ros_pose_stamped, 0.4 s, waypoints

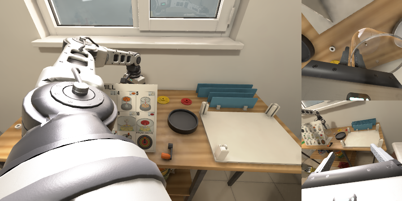R 525 -155 1077, 22 91 -34, 97 -23 0, 110. L 305 673 902, 0 0 -100, -33 94 0, 17. Base. Head 62 38. Camera 81 76 1363, 37 69 -62, 88 -47 0
right_pose: {position: {x: 0.5252, y: -0.1550, z: 1.0767}, orientation: {x: -0.643, y: -0.507, z: -0.450, w: 0.356}}
right_gripper: {position: 0.1100}
left_pose: {position: {x: 0.3048, y: 0.6734, z: 0.9015}, orientation: {x: 0.169, y: -0.986, z: 0.001, w: 0.001}}
left_gripper: {position: 0.0171}
base: {forward: 0.0000, left: 0.0000, turn_left: 0.000}
head: {pan: 1.080, tilt: 0.670}

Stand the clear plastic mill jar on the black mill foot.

right_pose: {position: {x: 0.5244, y: -0.1558, z: 1.0766}, orientation: {x: -0.643, y: -0.507, z: -0.450, w: 0.357}}
left_pose: {position: {x: 0.3087, y: 0.6691, z: 0.9114}, orientation: {x: 0.169, y: -0.986, z: 0.001, w: 0.001}}
left_gripper: {position: 0.0000}
